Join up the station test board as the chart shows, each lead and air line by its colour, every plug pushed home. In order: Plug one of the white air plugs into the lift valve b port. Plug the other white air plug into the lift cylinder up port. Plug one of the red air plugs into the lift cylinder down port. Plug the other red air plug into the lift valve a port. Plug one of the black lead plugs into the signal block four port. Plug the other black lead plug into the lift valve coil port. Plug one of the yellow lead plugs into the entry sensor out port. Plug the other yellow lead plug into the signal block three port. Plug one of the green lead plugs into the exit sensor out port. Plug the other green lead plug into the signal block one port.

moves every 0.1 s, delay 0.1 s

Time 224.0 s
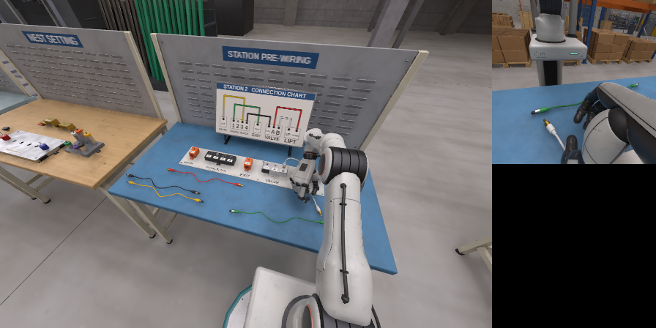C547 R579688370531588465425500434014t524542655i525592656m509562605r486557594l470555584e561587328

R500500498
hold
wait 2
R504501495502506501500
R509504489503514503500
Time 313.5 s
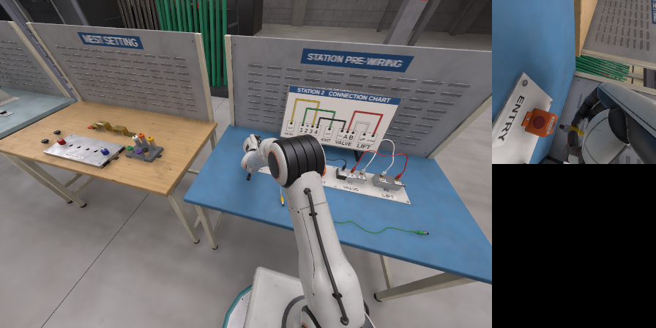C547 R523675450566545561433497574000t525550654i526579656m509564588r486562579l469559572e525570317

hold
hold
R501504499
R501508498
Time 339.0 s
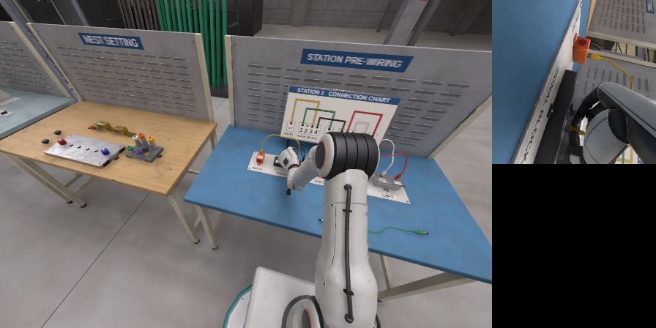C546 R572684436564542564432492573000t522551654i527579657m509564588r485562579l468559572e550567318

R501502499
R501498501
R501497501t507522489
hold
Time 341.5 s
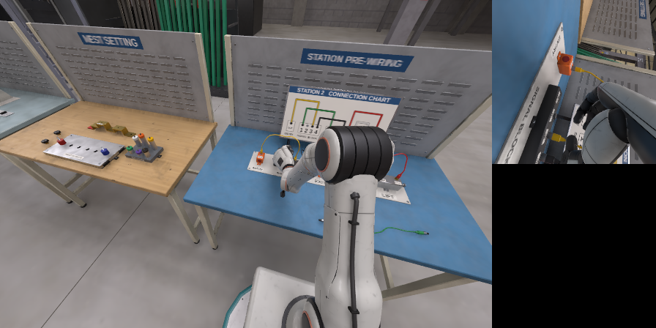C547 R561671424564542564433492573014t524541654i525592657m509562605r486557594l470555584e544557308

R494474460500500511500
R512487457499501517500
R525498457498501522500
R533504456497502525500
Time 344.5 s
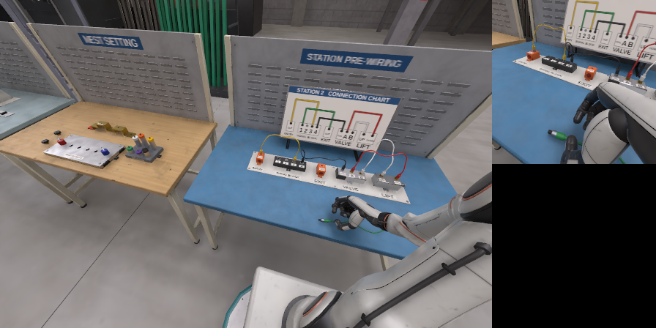C546 R599688344454589506513500599014t524541654i525592657m509562605r486557594l470555584e582547275

R494504499
R488510500501501501500
R483517500
R482520500500502500500
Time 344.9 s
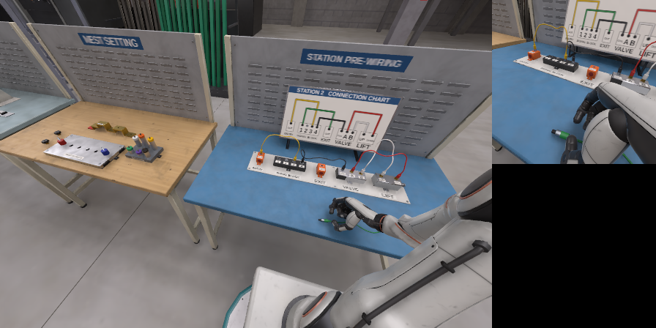C546 R595691344453588507513500599014t524541654i525592657m509562605r486557594l470555584e582548276

R488518500
R495513499
R500507499
hold
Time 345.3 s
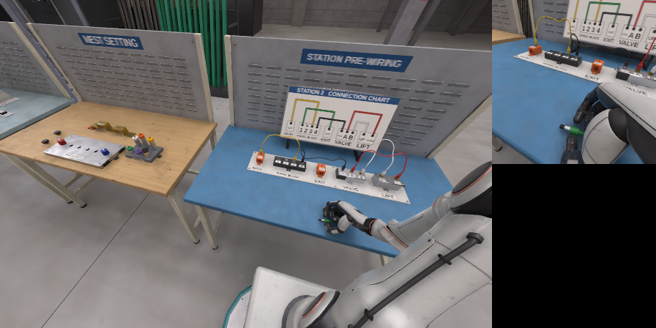C546 R591698344453588507515500599014t524541654i525592656m509562605r486557594l470555584e585551280

R500500499500500499500
Ri499500500
R499500500
Rt500502500i500497500
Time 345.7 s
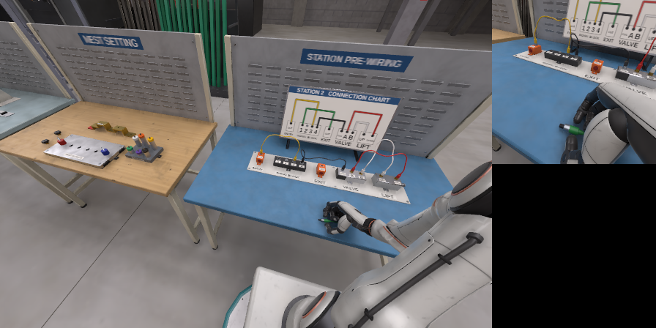C546 R591698344454589507515500599014t524542654i524591656m509562605r486557594l470555584e585551280

Rt500504500i501495500
Rt500504500
R499501499t500503500i501495500
Rt499502500i500495500
Rt499502500
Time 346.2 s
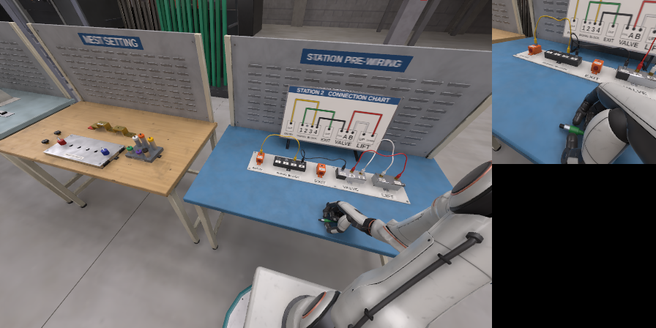C546 R591698344454589507515500599007t525545654i526586656m509561605r486557594l470555584e585551280

Rt499503500i500495500
Rt499503501
R500500500t499504501i500495501
Rt500499500i500499500
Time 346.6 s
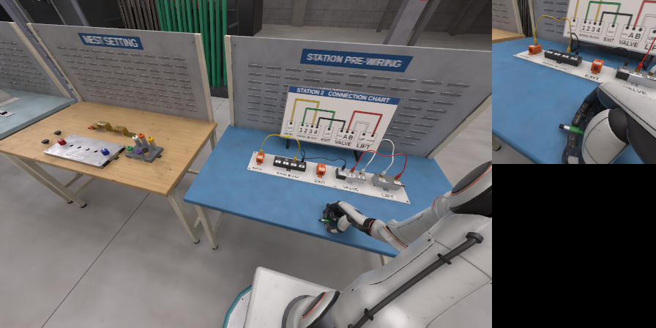C546 R591698344454589507515500599002t525548654i526581657m509561605r486557594l470555584e585551280

Rt501507496i502492495m500500498r500500498l500501498
Rt502515492i503485490m500500496r500500496l501500496
R499499500t502518492i503483490m500500495r500500496l501501496
R500492499t501513495i502488494m500500495r500500496l501501496
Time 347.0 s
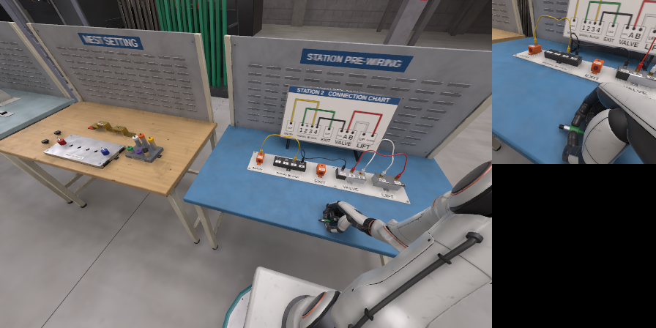C546 R591699344454589507515500599000t525550653i526579655m509561603r486557592l470556582e585551280

R500484499t501509497i502491496m500500496r500500496l501501496
R500471499500500501500i502492496m500500496r500501496
R499461500501499500500t501510496i502490495m500500496r500501496l500501497
R500459505503498497500t501512495i502488494m500500496r500501496l500501497
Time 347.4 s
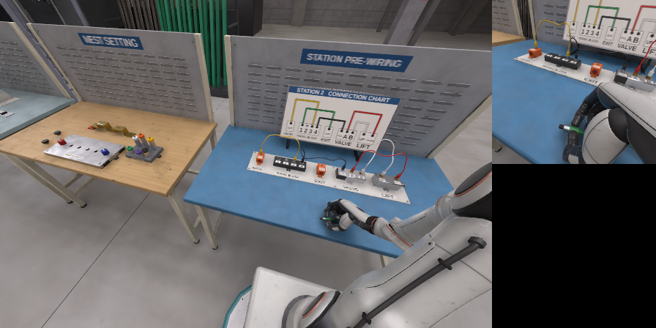C546 R591692344454588507515500599000t525550654i527579656m509562597r486557586l470557577e581548277

R500463512507495493500t501514493i502486492m500500496r500501496l500501497
R501474522512492487500t502517492i503484491m500501496r499501497l500501497
R502486529515490482500t503519491i504482490r499501497
R502491536517489478500t503521490i503480488m500502498r499502498l500501499
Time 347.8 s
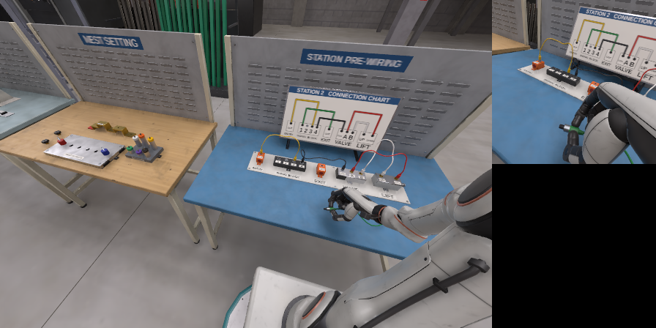C546 R592677350464592514508488599000t525551654i527579656m509562591r486559581l470558573e570541271

R503492537518489477500
R503493538517490475500r500502499
R503493539516491473500
R503493538514492472500
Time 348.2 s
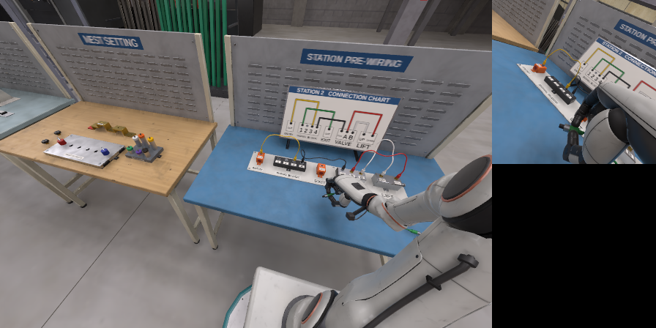C546 R595674367493594532483467593000t525551654i527579656m509564589r486560580l469559572e567541274

R503494538513492472500
R503494539511493471500
R503495539510494470500
R503495539508494470500
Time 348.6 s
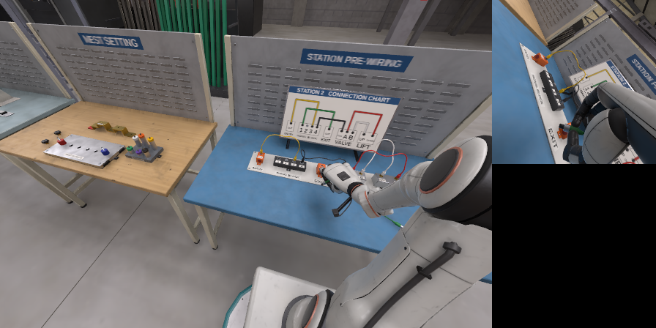C546 R598670385525584549457465583000t525551654i527579656m509564589r486561579l469559572e565542279

R504496539507495470500
R504496538505496471500
R504497538504497471500
R507503536503498477500
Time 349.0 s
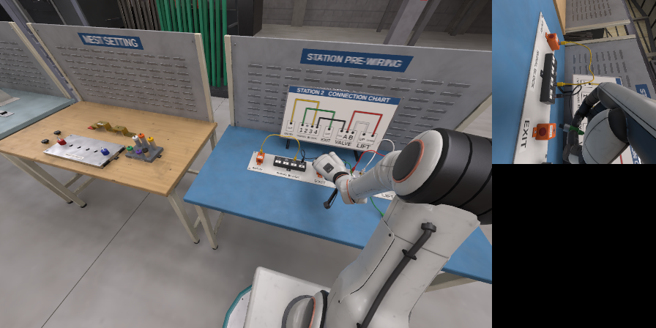C546 R601667403553561559438481576000t525551654i527579656m509564589r486561579l469559572e564546289

R510510534501499484500
R513516531501499491500
R513518526
R511516519
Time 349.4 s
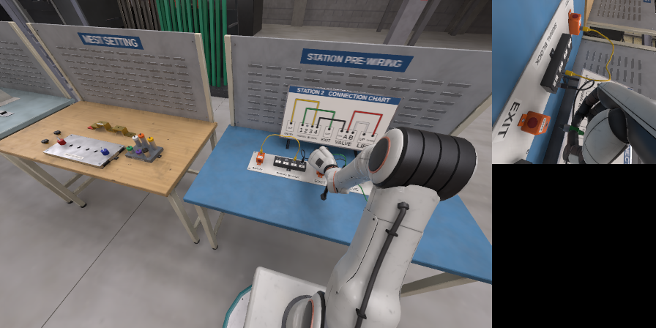C547 R606670418565545561433496574000t525551654i527579656m509564589r486561579l469559572e565554300

R508511513t503522489i504479487
R504506506
Rt502520490i504480489
Rt502518491i504482490m500500499
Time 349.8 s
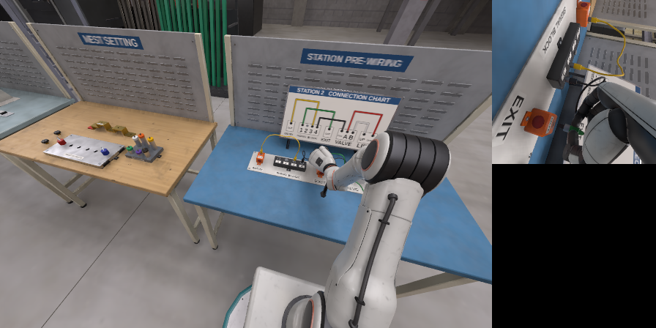C547 R610675425565545561433496574000t525551654i526579656m509564589r486561579l469559572e568560306

Rt502514494i503486493m500501498r499501498l500501499
Rt501510496i502489495
Rr500501499
R501499499m500500501l501499500
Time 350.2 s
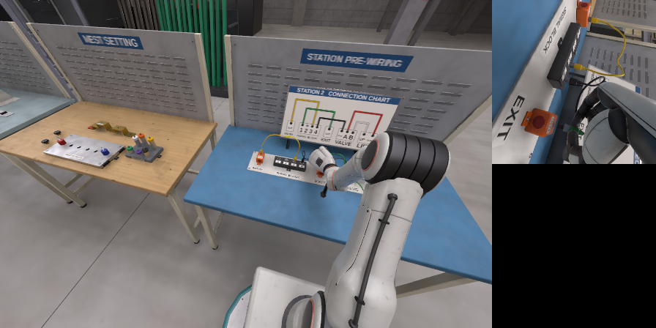C547 R610675425565545561433496574000t525551654i526579657m509565587r485561578l468560571e568560306

R501499498
hold
hold
hold
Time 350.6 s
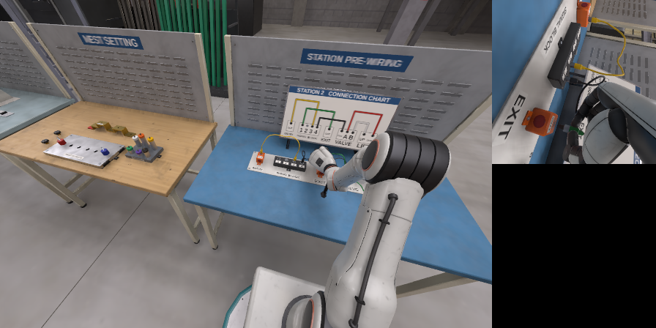C547 R610675425565545561433496574000t525551654i526579657m509565588r486562578l469560571e568560306

hold
hold
R500504499
R499508498
R499508498
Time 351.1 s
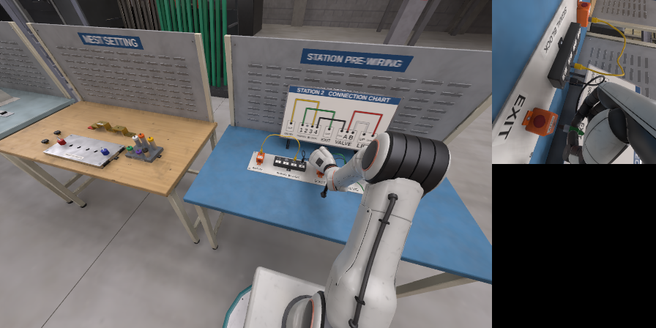C547 R610676425565545561433496574000t525551654i526579657m509565588r486562578l469560571e568560307

R499504499
R500501501
R501500502
R501500502
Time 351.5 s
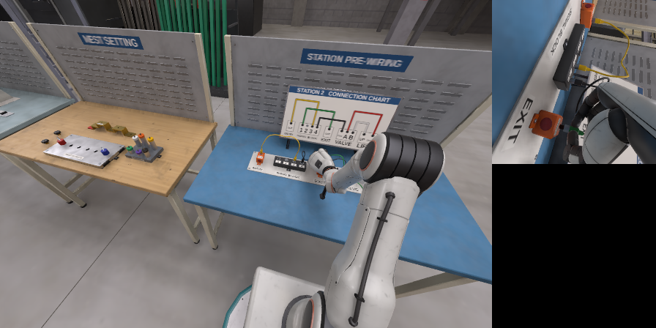C547 R610679425565545561433496574000t524551654i526579657m509565588r486562578l469560571e569562308

R501501501
R500502499t502512495i503488494m500499501r500500501l500500501
R499502497t502514494i503486492
Rt502517493i503484491
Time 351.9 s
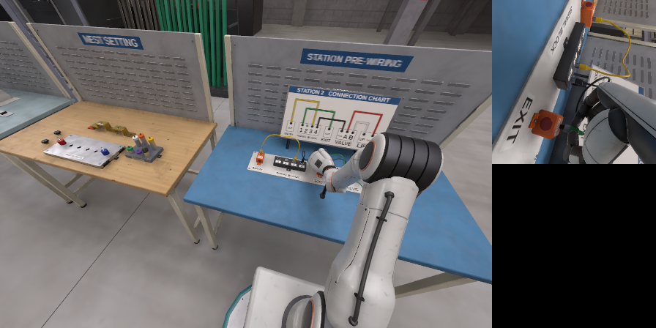C546 R610679425565545561433496574000t524551654i526579657m509564589r486562579l469560571e569562309

Rt503519491i503481489l501500500
Rt503521489i502479487
Rt504523488i503477486
Rt504523488
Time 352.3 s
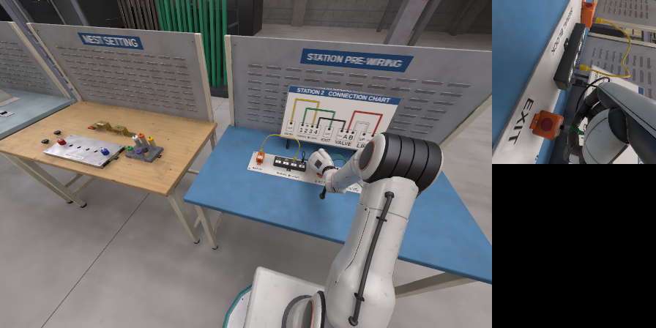C547 R610679425565545561433496574000t524551655i526578657m509564589r486562579l469560572e569562309

hold
hold
hold
hold
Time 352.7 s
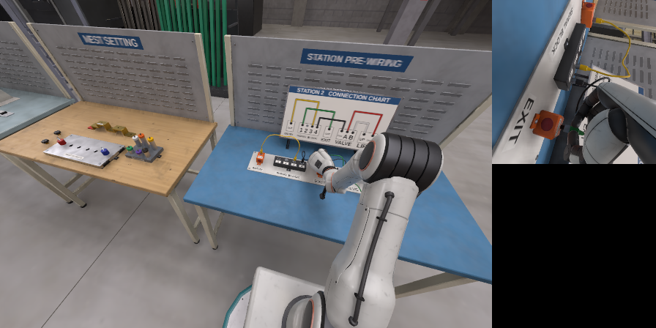C547 R610679425565545561433496574000t524551655i526578657m509564589r486562579l469560572e569562309

hold
hold
R500503497501500499500
R500505496503501498500
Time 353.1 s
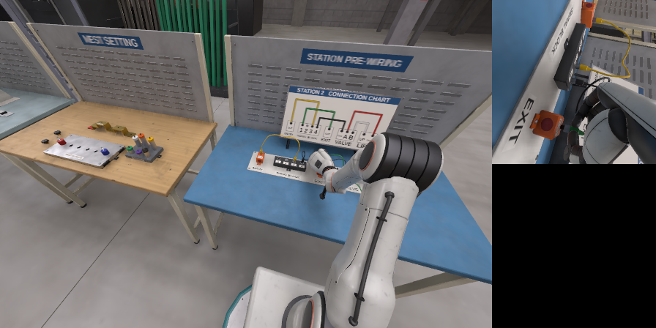C547 R610679425565545561433496574000t524551655i526578657m509564589r486562579l469560572e569562309

R500507496
R501508497
R501508497
R501510497
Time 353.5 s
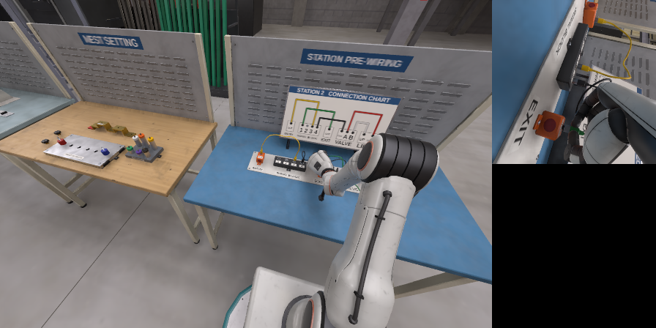C546 R610680425566542562433495574000t523551654i526579657m509564589r486562579l469560572e569564310

R501511496
R501512496
hold
hold
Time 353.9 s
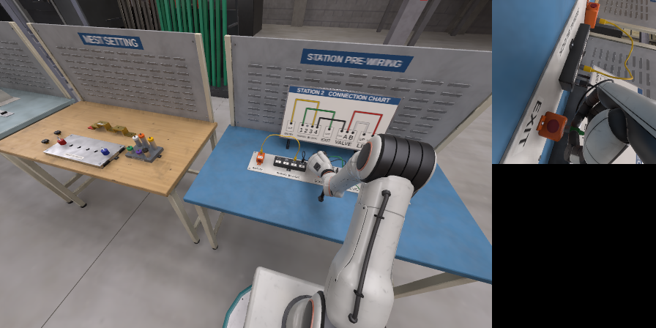C546 R610682425566541563433495574000t523552654i526579657m509564589r486562579l469560572e570565311

R501503498
R501497500
R501497500
hold
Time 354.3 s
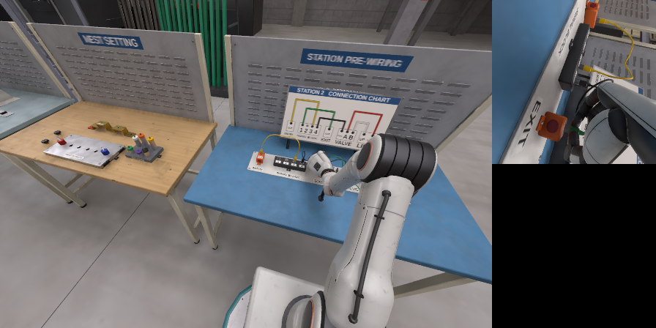C547 R610681425566542562433495574000t523551655i526578657m509564589r486562579l469560572e569564310

Rt503521489i504479487
Rt504523488i505477486
Ri504478486
Rt502515492i502486491m500499503r499499502l501499502
Rt501501498i500501496m500499508r500498504l501497506
Rt500491502i498512500m500499514r500497512l502496509
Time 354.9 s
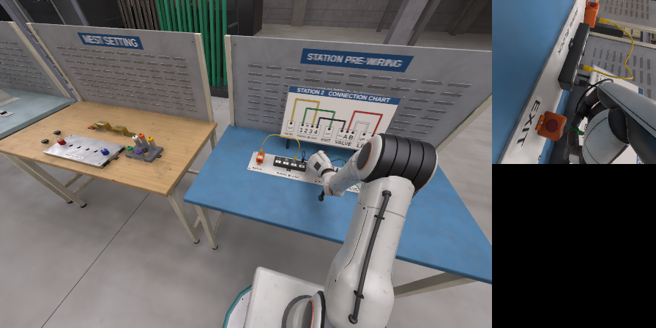C547 R610681424566542562433495574000t524551655i526579657m509563590r486561580l469559573e569564310

Rt500489502i498513500r500497510l501498509
Rt500489502i498512501m500500507
Rt500497499i499508500r500500503l500500503
Rr500500502
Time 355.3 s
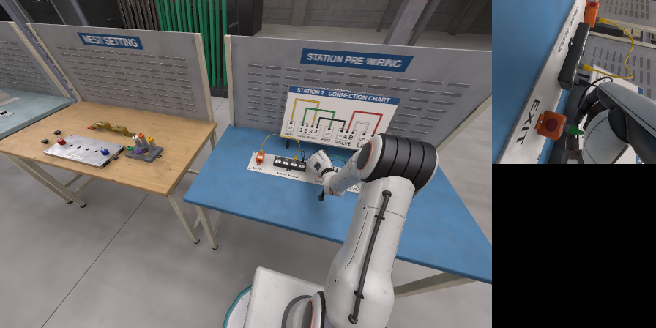C547 R610681425566542562433495574015t524541656i524592656m509562604r486557592l470556583e569564310

R499499499i500502501
R495497496i500500501
R491494491i500499501
R485488484i500498500
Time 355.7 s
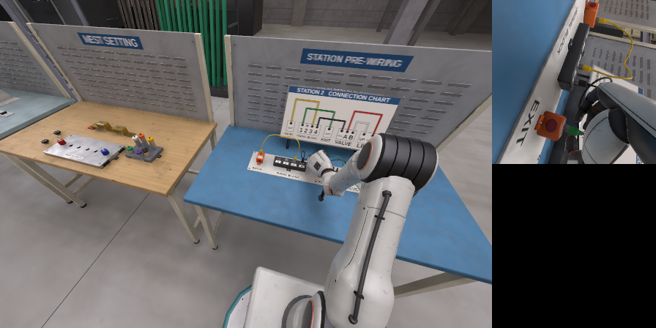C547 R609681424566542562433495574017t524541655i524596657m509562605r486557593l470555584e569563310

R480481479i500498500
R475472475i500497500
R472465472
R472465467i500498499
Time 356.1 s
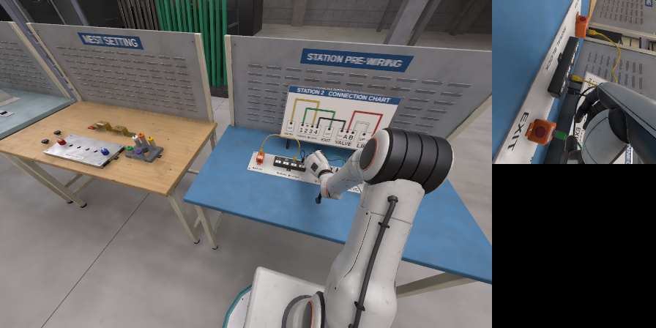C547 R601673416566542562433495574016t524541655i524594657m509562605r486557593l470555585e563555302

R474470462
R479480459
R483488460500500500500
R490496470
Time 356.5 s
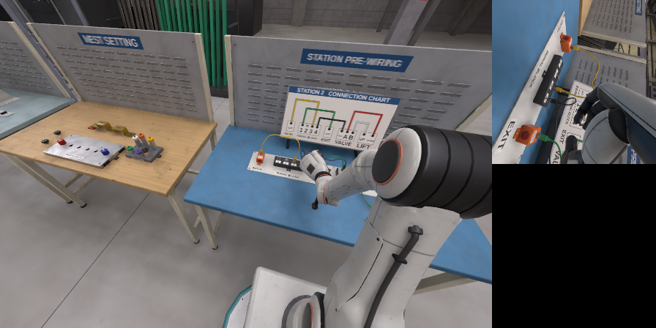C546 R589661400566542562433495574015t524541655i524592656m509562605r486557593l470555585e555543286

R495499481
R499500491
hold
hold
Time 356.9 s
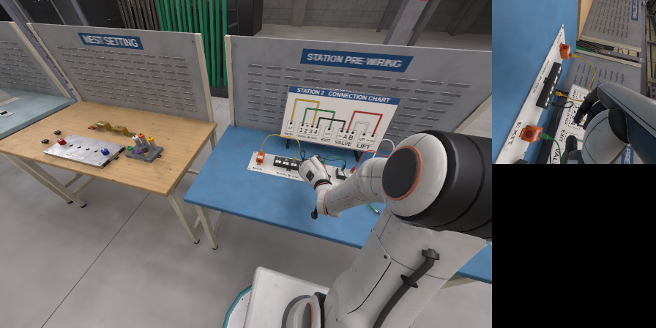C546 R586660392566542563433495574015t524541655i524592656m509562605r486557593l470555585e553540280

hold
B501499500
B507493500
B518483500
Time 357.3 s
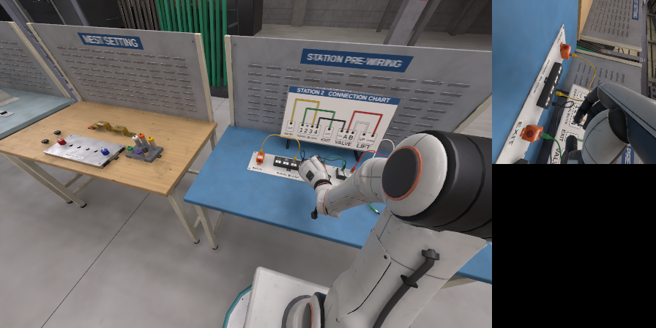C546 R586660392566542562433495574015t524541655i524592656m509562605r486557593l470555585e553540280

B528473500
B533467500
B532469500
B526475500
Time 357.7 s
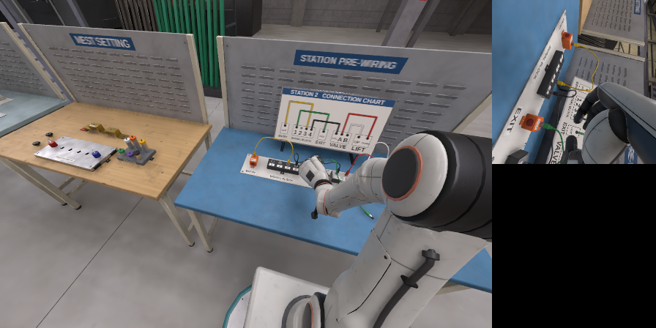C547 R587660391566542562433495574015t524541655i524592656m509562605r486557593l470555585e553540279

B515486500
hold
hold
hold
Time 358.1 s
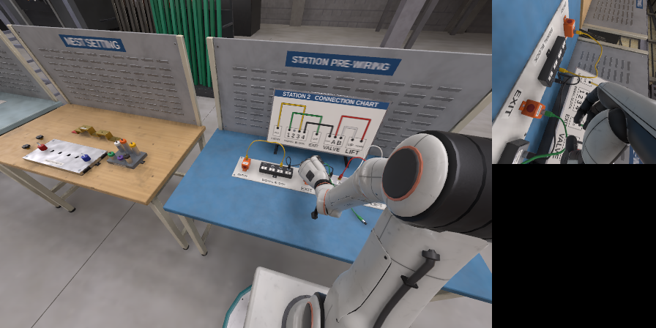C547 R586660391566542562433495574015t524541655i524592656m509562605r486557593l470555585e552540279

hold
hold
hold
hold
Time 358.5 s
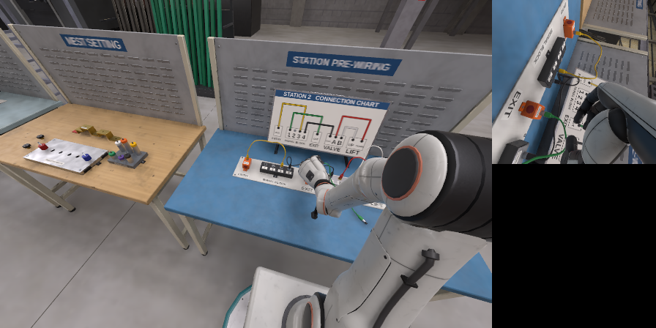C546 R586660392566542562433495574015t524541655i524592656m509562605r486557593l470555585e553540280

R504500496501499502500
R508501492502498504500
R516503486504497508500
R522505482505495512500
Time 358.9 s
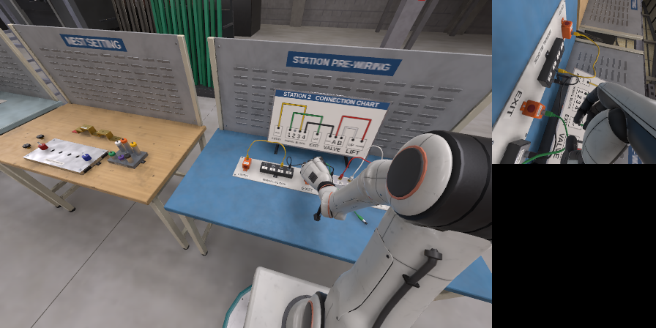C546 R588660390563543565432490573015t524541655i524592656m509562605r486557593l470555585e554540279

R529508477505493516500
R532508475505492519500
R533508473504490521500
R534508473503487521500
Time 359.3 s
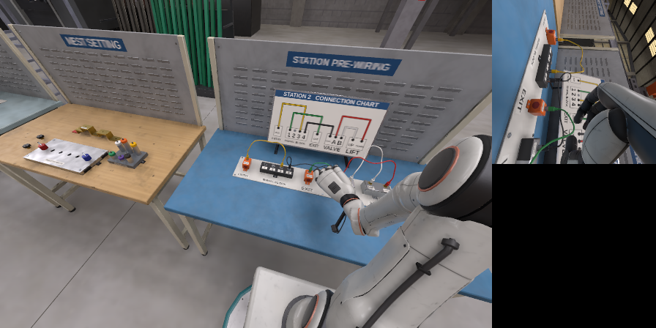C546 R599663381544551574430468564015t524541655i524592656m509562605r486557593l470555585e567543280

R535509474501483520500
R534509475499480517500
R531509477496478512500
R528508480494477507500
